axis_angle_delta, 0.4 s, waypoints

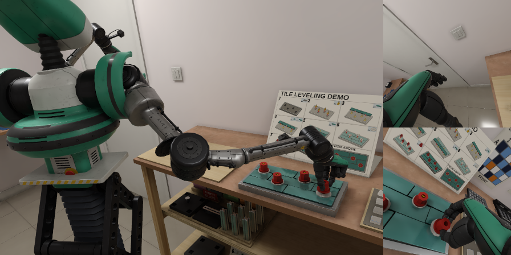R 63 -775 922, 2 -1 -100, 76 -64 2, 19, tips 14 30 124, 24 65 125, 6 62 125, -11 43 56, -22 41 51. L 548 61 1295, 0 0 -100, -100 0 0, 96, tips 15 12 123, 21 -106 124, 4 -106 125, -13 -107 122, -28 -104 102. Base. Camera -705 -555 1412, 92 21 -33, 18 -97 -13

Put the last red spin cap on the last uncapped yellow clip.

right position: 0.0 0.5 -0.2; rotation: 0.00 -0.01 -1.00 35.8; gripper: 0.3; thumb: 0.3 1.9 -0.6; index: -0.2 -1.4 -0.4; middle: 0.0 -0.6 -0.3; ring: 0.0 0.0 0.0; little: 0.1 -0.1 0.1
left position: 0.0 0.0 0.0
base: 0.0 0.0 0.0
